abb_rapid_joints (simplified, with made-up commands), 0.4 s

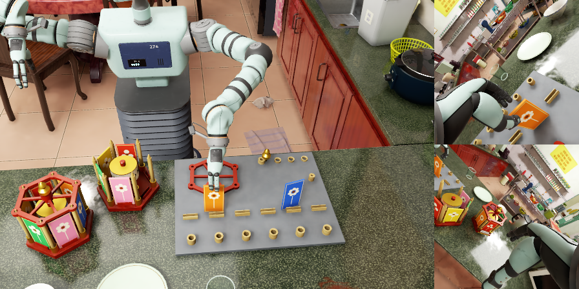R joints 146 117 -93 129 -113 105 -170, 386 -340 354, 0 0 -100, 100 0 0, 81, tips 13 -10 103, 18 89 104, 3 90 105. L joints 103 59 -90 77 94 -60 61, 692 213 150, 0 0 -100, -100 7 0, 26, tips 13 -20 104, 18 -58 105, 4 -59 105. Torso joints 175. Base. Camera 1476 159 1036, -73 6 -68, 8 100 0
T_ROB_R: MoveAbsJ [145.8,117.1,-93.3,129.4,-112.9,104.6,-170.5], v10, fine, tool0;
T_ROB_R: g_MoveTo 80.6;
T_ROB_R: Set_thumb [12.6,-10.3,103.3];
T_ROB_R: Set_index [17.8,89.0,104.3];
T_ROB_R: Set_middle [3.4,89.6,105.3];
T_ROB_L: MoveAbsJ [103.0,58.5,-90.4,76.9,94.2,-59.5,61.3], v10, fine, tool0;
T_ROB_L: g_MoveTo 26.0;
T_ROB_L: Set_thumb [12.8,-19.9,104.1];
T_ROB_L: Set_index [17.9,-58.4,105.2];
T_ROB_L: Set_middle [3.6,-58.7,105.2];
Set_torso [174.5];
Set_base [0.0,0.0,0.0];

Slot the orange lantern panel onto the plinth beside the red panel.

T_ROB_L: MoveAbsJ [101.3,58.1,-90.7,77.4,91.6,-57.8,62.5], v50, fine, tool0;
T_ROB_L: g_MoveTo 18.0;
T_ROB_L: Set_thumb [12.9,-25.6,104.1];
T_ROB_L: Set_index [17.9,-53.7,105.3];
T_ROB_L: Set_middle [3.6,-54.2,105.3];
Set_base [-0.1,0.0,0.0];
